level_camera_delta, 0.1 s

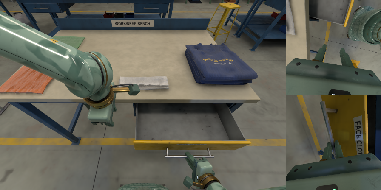R 212 603 108, -18 63 76, 1 -77 64, 11. L -106 353 187, -1 100 10, -1 10 -100, 45. Base. Head 0 52. Camera 1265, 0 78 62, 100 0 0

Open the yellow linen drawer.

R502500476499501501489 L500500499500500500500 B500500500
